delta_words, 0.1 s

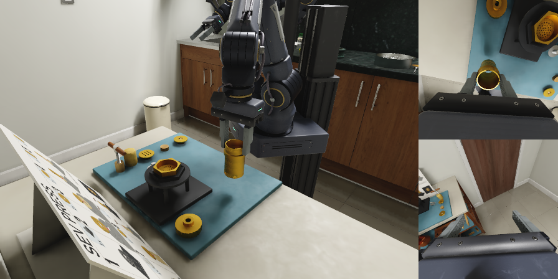R -55 167 1292, -73 57 -37, -39 10 92, 110. L 62 321 571, 0 100 0, -81 0 59, 49. Base. Camera 1248, 0 47 88, 100 0 0

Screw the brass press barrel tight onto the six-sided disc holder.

R right 0 L left 53 up 30 near 5 cw 1 close 12 B500500500
